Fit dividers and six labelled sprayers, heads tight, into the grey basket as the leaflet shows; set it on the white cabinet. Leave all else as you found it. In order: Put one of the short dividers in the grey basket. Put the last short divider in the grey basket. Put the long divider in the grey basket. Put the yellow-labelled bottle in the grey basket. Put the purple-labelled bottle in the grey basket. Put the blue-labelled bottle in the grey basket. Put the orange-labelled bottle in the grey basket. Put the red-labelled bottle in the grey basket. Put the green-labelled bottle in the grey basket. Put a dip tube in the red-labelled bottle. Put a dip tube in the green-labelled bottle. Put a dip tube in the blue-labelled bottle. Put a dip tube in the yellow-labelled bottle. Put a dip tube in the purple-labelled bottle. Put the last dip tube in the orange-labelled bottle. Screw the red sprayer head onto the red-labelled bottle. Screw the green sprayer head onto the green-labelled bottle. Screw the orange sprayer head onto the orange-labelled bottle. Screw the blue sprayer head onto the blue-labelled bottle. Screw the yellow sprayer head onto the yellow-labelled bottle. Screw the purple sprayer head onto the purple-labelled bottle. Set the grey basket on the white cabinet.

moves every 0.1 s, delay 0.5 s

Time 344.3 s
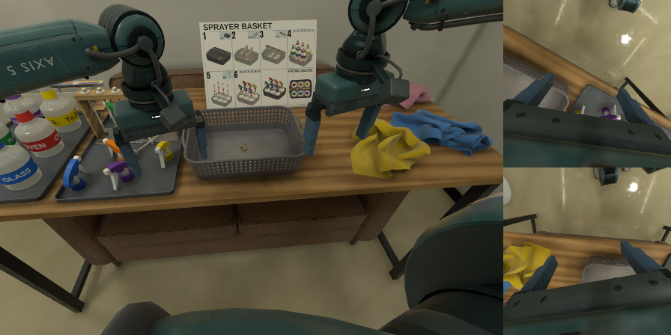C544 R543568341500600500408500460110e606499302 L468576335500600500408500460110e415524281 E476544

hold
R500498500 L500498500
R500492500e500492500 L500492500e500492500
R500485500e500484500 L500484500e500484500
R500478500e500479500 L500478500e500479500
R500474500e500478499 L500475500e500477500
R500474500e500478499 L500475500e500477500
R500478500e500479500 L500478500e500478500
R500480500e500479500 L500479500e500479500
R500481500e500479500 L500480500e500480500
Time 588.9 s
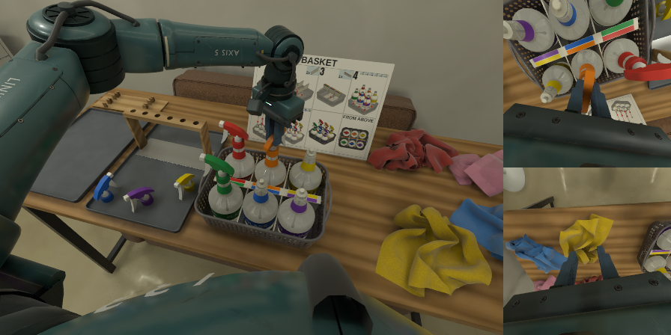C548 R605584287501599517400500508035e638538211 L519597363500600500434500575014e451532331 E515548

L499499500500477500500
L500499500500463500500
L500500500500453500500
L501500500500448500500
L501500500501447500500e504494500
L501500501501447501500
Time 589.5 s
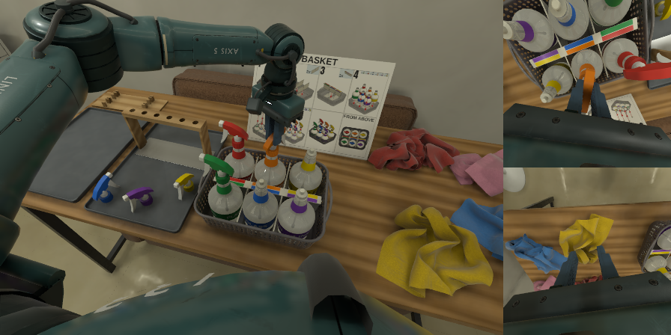C548 R604583286501599516400500508035e638538210 L519597362500600500430500572014e451531330 E515548

L501500500500447500500
L500500500500447500500
L499500501501448500500
L500500501501447500500
L500501500500450500500e502494499
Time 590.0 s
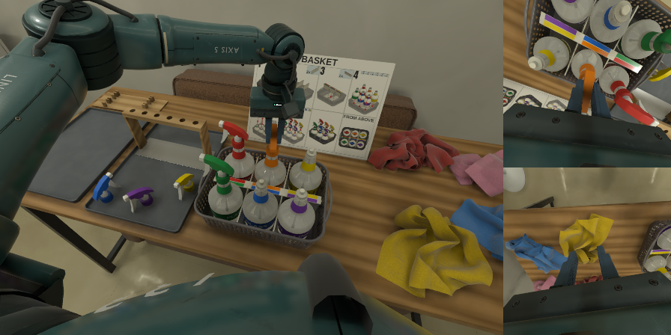C548 R605583286501599516400500508035e638538211 L519596362499600500401499486014e452529330 E515548

L500501500500469500500
L500501500500489500522
hold
hold
hold
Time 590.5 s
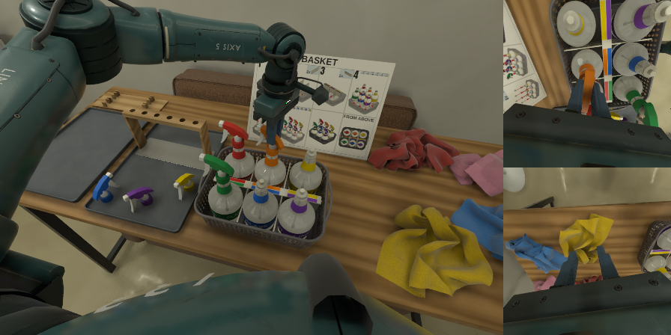C548 R604583286501599516400500508035e638538211 L519596362499600500457500410014e453527330 E515548

L500499500
L500489500
L499477500500499500500
L493469500500495500500
L483468499500489500500
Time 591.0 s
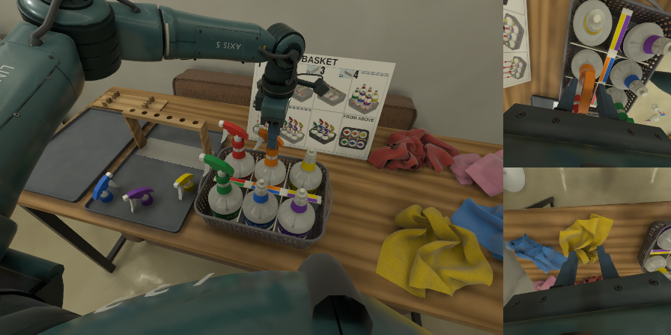C548 R604583286501599516400500508035e638538211 L519597362500600499475499403036e453526330 E515548

L466477497500477500500
L451487496500466500500
L443497495500460500500
L441504495500459500500e449494485
L441509495500458501500
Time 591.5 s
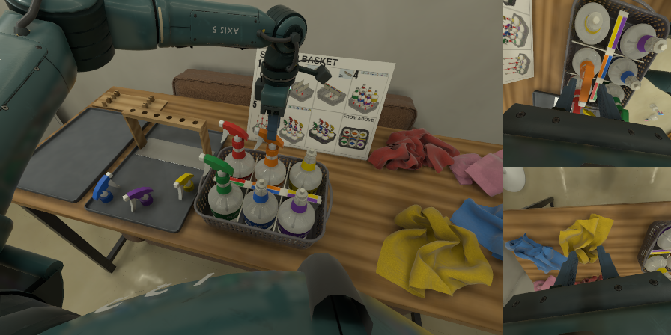C548 R604583286501599516400500508035e638538211 L517586362500600500480500402036e448520328 E515548

L442512494499458501500
L442514494499459500500
L443515495500464500500
L443516495500476501500
L442517495500489501500e464511473
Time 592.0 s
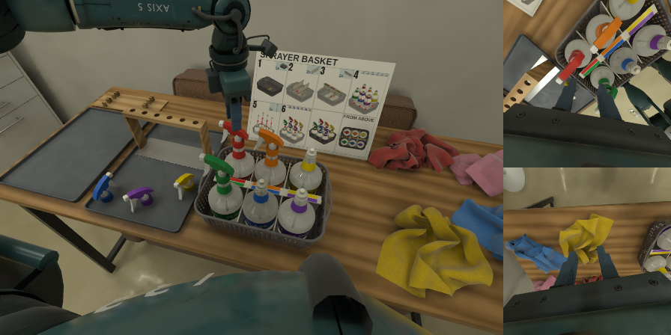C548 R605583286501599516400500508035e638538211 L492582360500600500537500407036e427516323 E515548

L443517495
L444518495e468522471
L443519495
L443520495
L444521495
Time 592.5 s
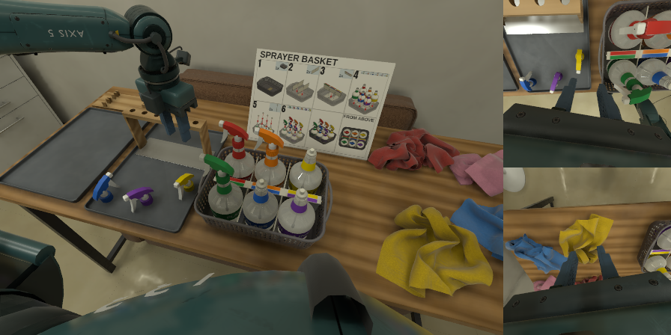C548 R605583286501599516400500508035e638538211 L461590357500600500587500451036e403521311 E515548

L445522495
L447524496
L451526496
L463525497
L477521498
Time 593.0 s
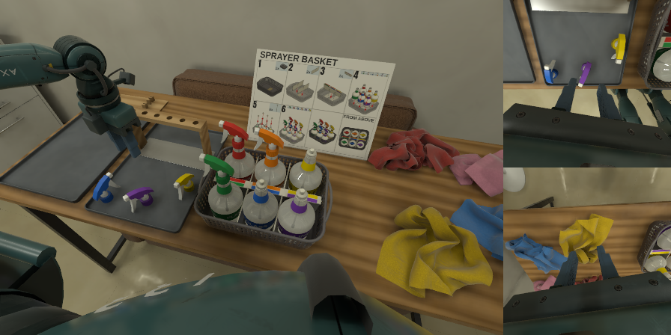C548 R605584286501599516400500508035e638538211 L426601354500600500588500453036e384533291 E515548

L490513499
L497505500
hold
hold
hold
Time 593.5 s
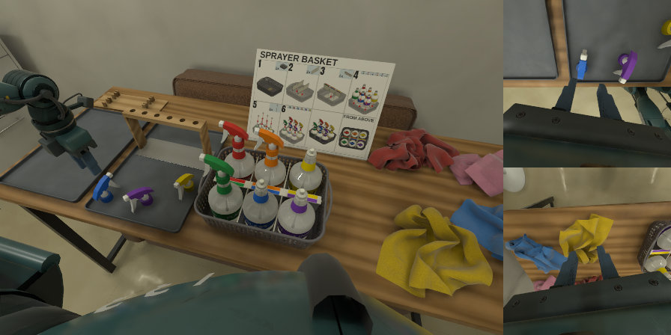C548 R605584286501599516400500508035e638538211 L402614352500600500588500453036e380538283 E515548

hold
hold
L501499500
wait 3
L500512500500498500500
L501524501500496500500
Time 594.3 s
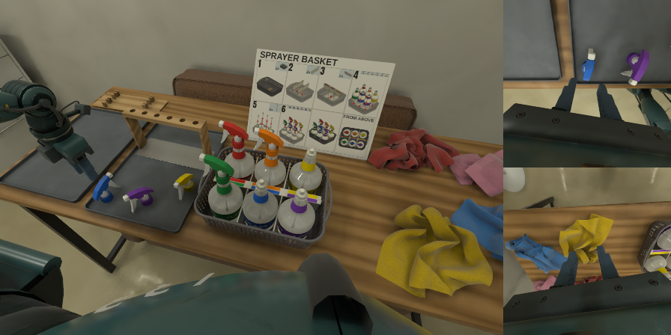C548 R604584286501599516400500508035e638538211 L400616352500600500588500453036e380538283 E515548

L501530501500496500500
L500528500
L500524499
L500519500500500500464e504505506
L500511500e502504503
Le501502500
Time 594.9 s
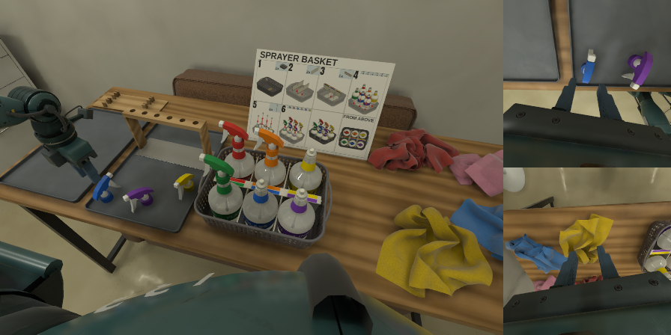C548 R604584286501599516400500508035e638538211 L401623352500600500590500456036e381538287 E515548

hold
hold
hold
L500497501
L500486500
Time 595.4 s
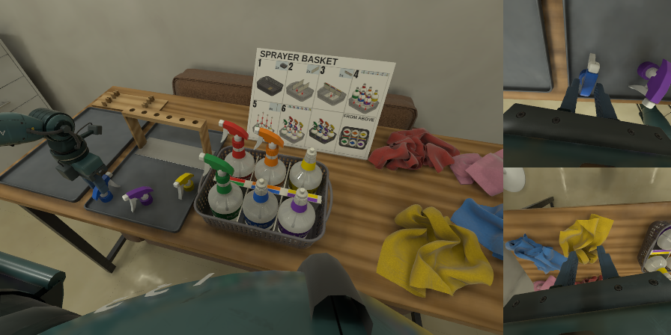C548 R604583286501599516400500508035e638537211 L401632352500600499590500457018e383540290 E515548

L502472499500498500500
L507457496500492500500
L513448493500485500500
L522447487500477500500
L531450482499470500500
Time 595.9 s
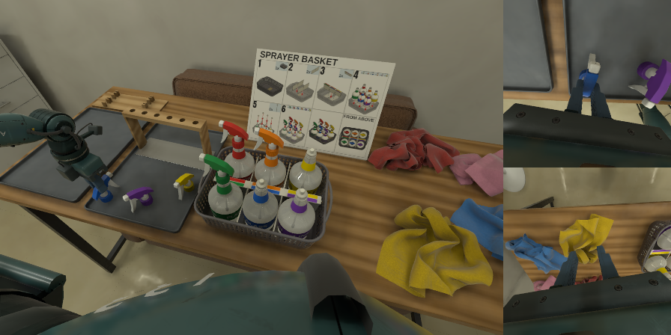C548 R604584286501599516400500508035e638538211 L401630352500600500590500457014e382540289 E515548

L539456479499468500500
L544461478499468500500
L549467478499467499500
L553472479500467499500
L556476480499468500500
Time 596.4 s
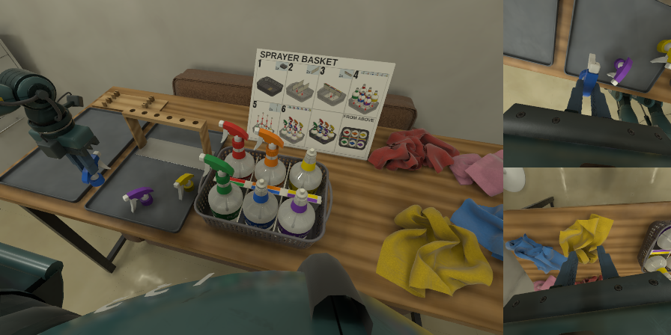C548 R605583286501599516400500508035e638538211 L410604347500600500599500489014e378538279 E515548

L557479483499468500500e516482531
L559482486499467500500e522477537
L560483488500467499500
L561486491500468499500
L563488495499469500500
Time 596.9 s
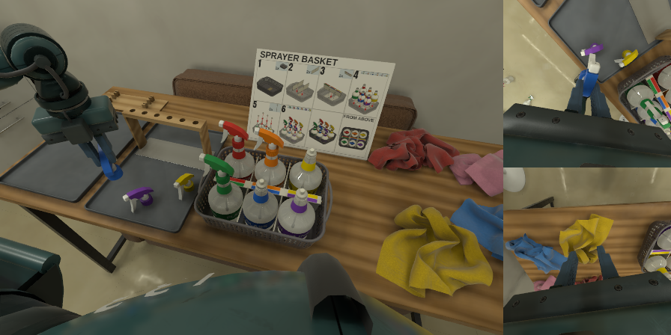C548 R605583286501599516400500508035e638538211 L436587336500600500588500547014e380535285 E515548

L562490498499474500500
L563491501500480499500e552477535
L563494505500488499500
L561498508
L556510510500499499500
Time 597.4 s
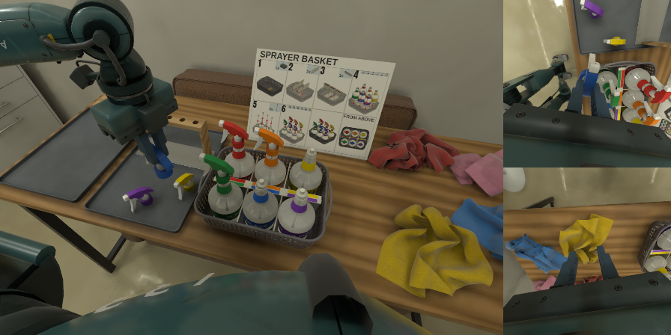C548 R604583286501599516400500508035e638538211 L465578330500600500551500586014e392525302 E515548

L548521510
L530529507
L514529504
L504519502
hold
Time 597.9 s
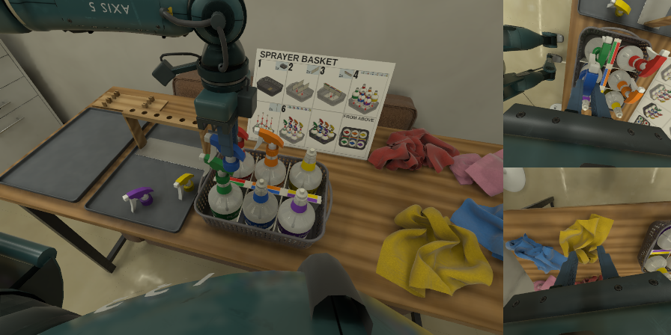C548 R604583286501599516400500508035e638538211 L501577332499600499528501596014e427515323 E515548

hold
hold
hold
L499500501
hold
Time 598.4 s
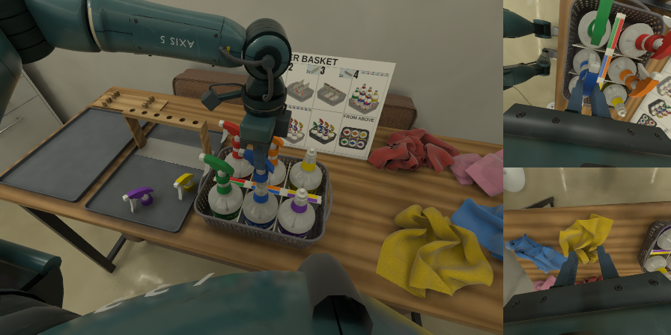C548 R604583286501599516400500508035e638538211 L510587334500600499528500596014e436520327 E515548

hold
L499500500
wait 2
L502501499500497500500
L504503497500494500500
L504506498500493500500
L502508499500495500500
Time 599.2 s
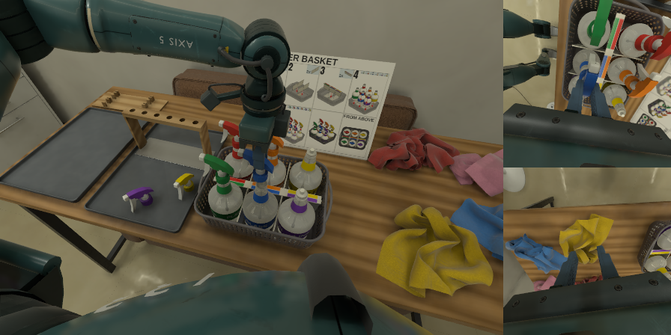C548 R604583286501599516400500508035e638538211 L510587334500600500528500596014e435520327 E515548

L500509500500497500500
L499510499
L500510499
L500509500
L500512500
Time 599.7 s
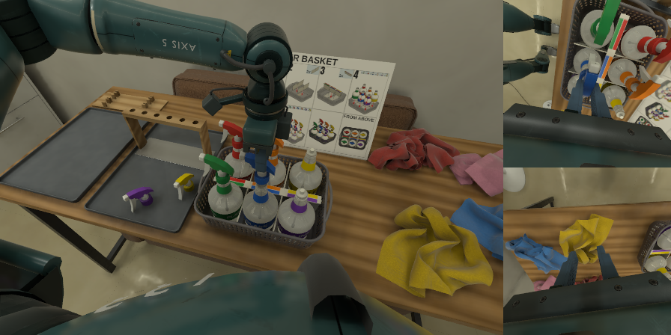C548 R604583286501599516400500508035e638538211 L511589334500600500520500598014e437521327 E515548

L499515500
L499517500
L498518500498502501500
L498519501497512501500e503508502
L498520501497524501500e502508502
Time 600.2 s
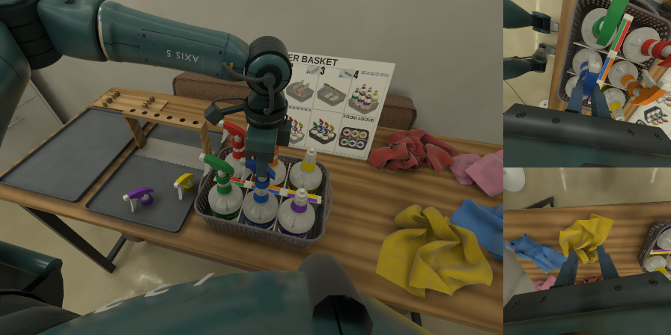C548 R605583286501599517400500508035e639538211 L511592334500600501518499598014e437522328 E515548

L499517500498538501500
L499511499499549500500
L499511499499554500500
L499511500498555500500
L499511499498554500500
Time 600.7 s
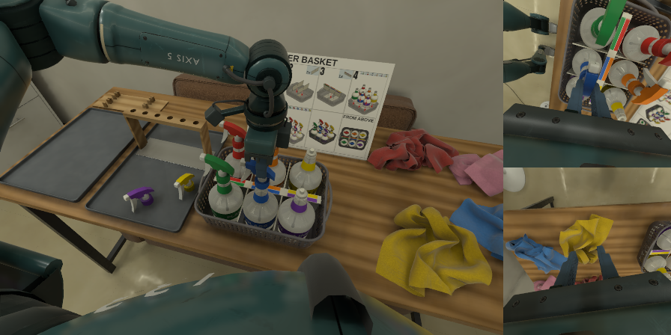C548 R605584287501599517400500508035e639538211 L511594334500600501525499597014e437523329 E515548

L498512499499555500500
L498512499498555500500e501507501
L498512500498554501500e501506501
L498512499499554501500e501507501
L498512500498555501500e499507501
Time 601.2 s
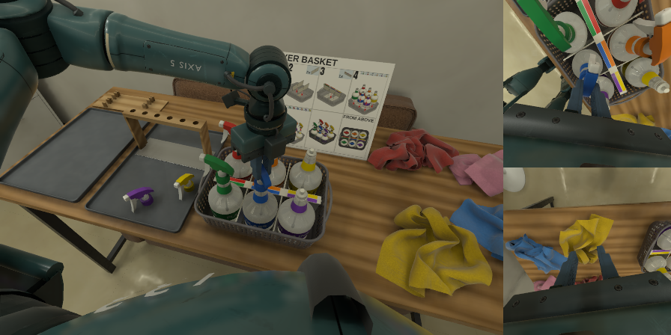C548 R605584286501599517400500508035e638538211 L511595334499600500594501535014e437526329 E515548

L498512500498555501500
L498512500499555501500
L498512500499555501500
L498512500499554501500
L498512500499554501500
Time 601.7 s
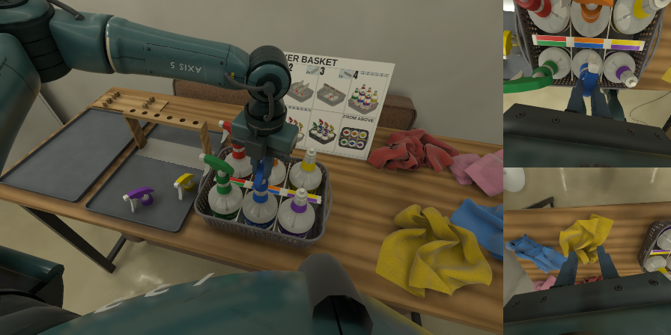C548 R604583286501599517400500508035e638538211 L511595334500600501585501448014e437527329 E515548

L498512501499555501500
L498512501499555501500e503505501
L499512501499554501500e503505501
L499512501499554501500e503506501
L499512501499554501500e502507501
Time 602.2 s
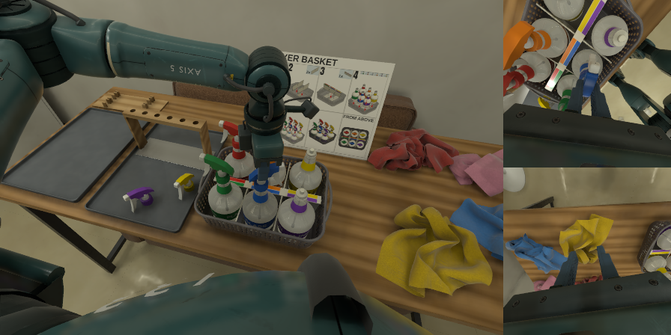C548 R605583286501599517400500508035e638538211 L511595334500600501502501400014e436529329 E515548

L499512500500555501500e502507501
L499512500500555501500e501507501
L499512500499555501500e499505500
L499512500499555500500
L499512500499555500500
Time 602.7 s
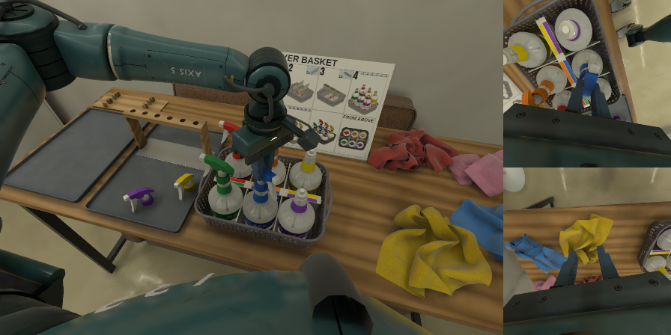C548 R605584286501599517400500508035e639538211 L511596334500600500416500445014e436530329 E515548

L499512500499554500500
L499512500499555500500
L500512499499552500500e502504501
L500512499499532500500
hold
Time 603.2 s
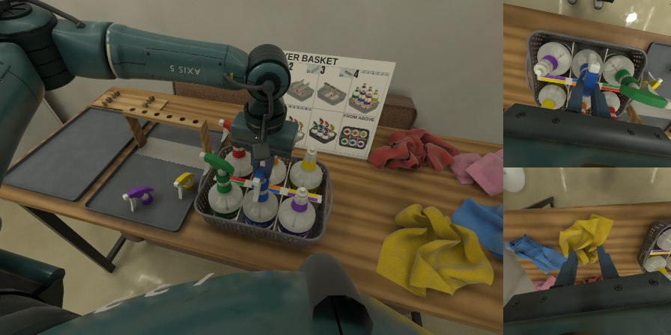C548 R604582286501599516400500508035e639538211 L511595334500600500409500542014e436530329 E515548

hold
L500512499499501501500
hold
hold
L500505500499500500500
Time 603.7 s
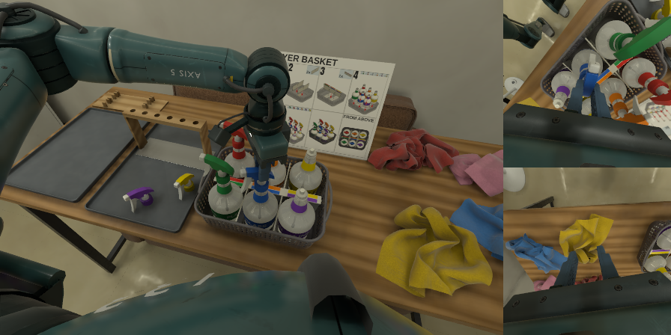C548 R605584286501599517400500508035e639538211 L511596334500600500474500597014e436532329 E515548

L500499500500498500500
L501498500500489500500
L501498500500476500500
L500498500500462500500
L500499500501452500500
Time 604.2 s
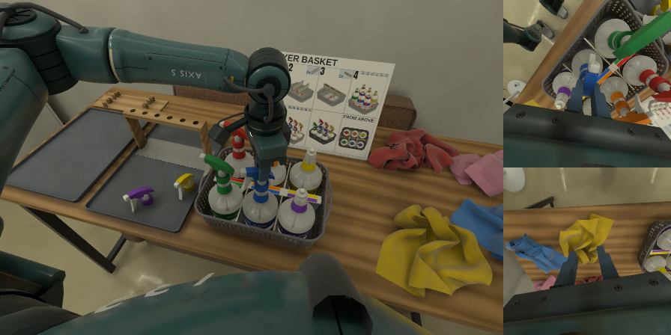C548 R605583286501599517400500508035e639538211 L511596334500600500475500597014e436532329 E515548

L500500501501448500500
L500500501500447500500e501497500
L500500500500446499500
L500500500501446500500
L500500500500446500500e501494499
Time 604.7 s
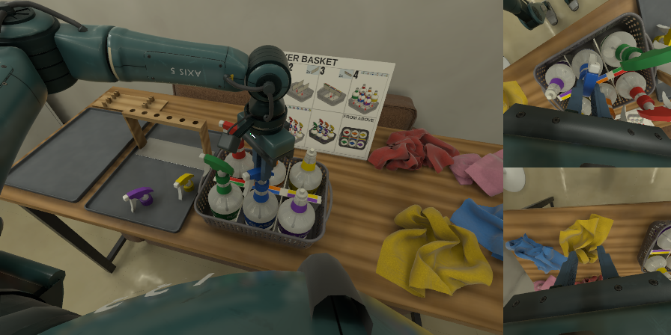C548 R605583286501599516400500508035e638538211 L511595334500600500437500577014e436531329 E515548

L500500501500446500500
L500500501500447500500
L499500500500446500500
L499501500501446500500
L499500500501446500500
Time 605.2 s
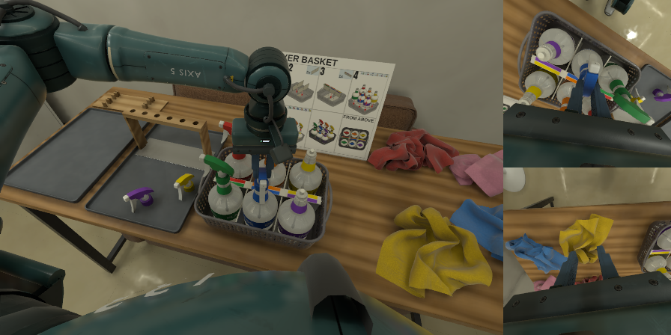C548 R604583286501599516400500508035e638538211 L511595334500600501402500478014e436529329 E515548

L500500499500447500500
L500500499500447500500e501495500
L500500500500446500500
L500500500501446500500
L499501500500446500500
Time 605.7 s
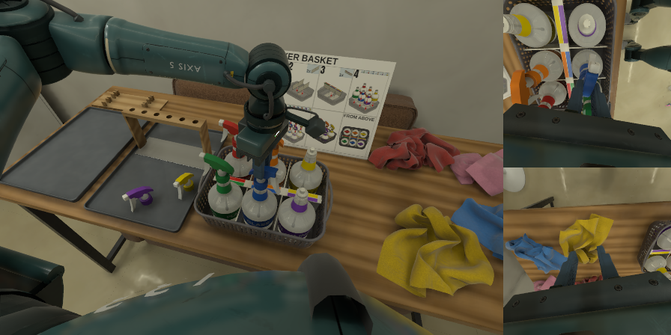C548 R604583286501599516400500508035e638538211 L511595334499600501457501410014e437528328 E515548

L500500500500446500500e501494499
L500499500500446500500
L500499499501446500500
L500500499501446500500
L500500500500447500500
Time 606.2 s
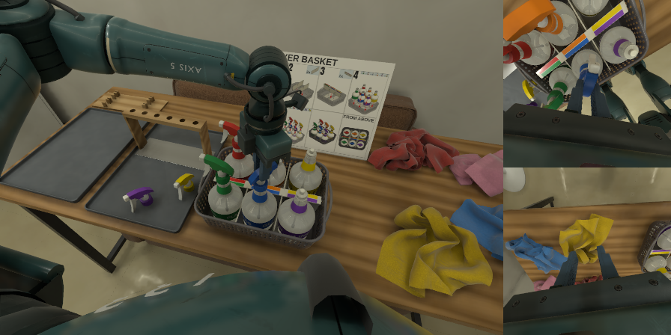C548 R604584286501599516400500508035e638538211 L511595334499600500561501421014e437527328 E515548

L500500500500447500500
L500500500500446500500e502493499
L501500499500446500500
L501500499500446500500
L500500500500446500500
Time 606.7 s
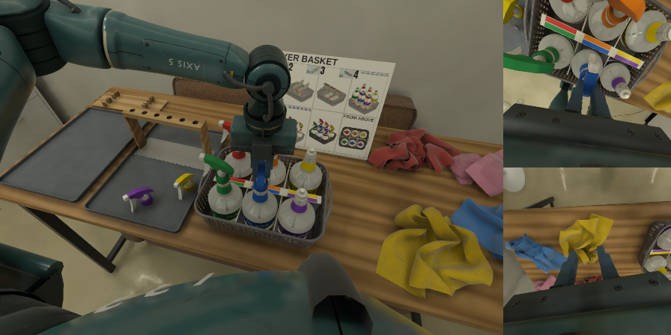C548 R605583286501599516400500508035e638538211 L511595334500600500600500509014e437524328 E515548

L500501500500450500500
L500506500500469501500
L499510500499488501500
L498512500
L498514499499502501500
